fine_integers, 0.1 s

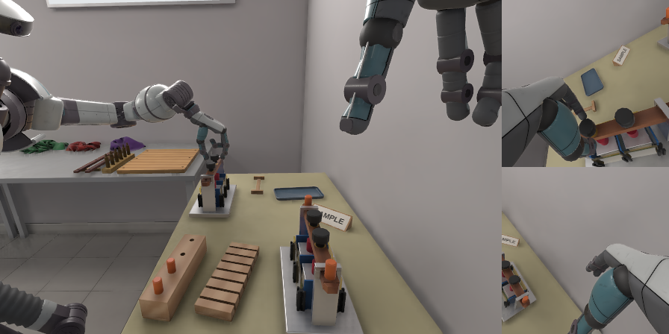R 680 -611 430, 0 0 -100, 100 0 0, 119, tips 21 -14 152, 30 130 154, 6 130 155. L 676 178 177, -1 -1 -100, -98 22 0, 24, tips 21 -27 153, 22 -89 154, 9 -54 93. Base. Camera 446 -784 461, 35 88 -32, 93 -37 -2
67957,-61095,42995,-22208,-22216,31,11900,2131,-1357,15191,2994,12961,15359,575,13030,15450,67580,17805,17721,19565,-24444,47,2378,2139,-2710,15299,2210,-8874,15433,879,-5381,9263,0,0,0

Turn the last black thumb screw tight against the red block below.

67949,-61151,43015,-22209,-22216,19,11900,2125,-1353,15192,2996,12954,15362,572,13023,15453,67586,17722,17770,24843,-19248,27,2145,2139,-3010,15299,2206,-8658,15433,875,-5392,9287,-10,9,2
